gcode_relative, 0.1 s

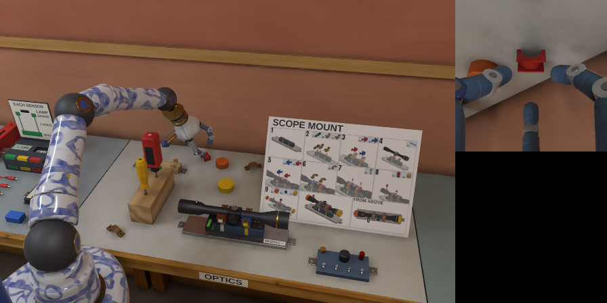R 717 -138 56, 32 -33 -89, 93 27 24, 46, tips 0 -31 147, 27 16 147, -27 15 147. Base. Camera -489 -524 915, 80 20 -57, 22 -98 -3

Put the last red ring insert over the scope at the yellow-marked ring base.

G91 G1 X2.0 Y-2.2 Z-5.0 A0.0 B0.0 C-0.5 S46.0
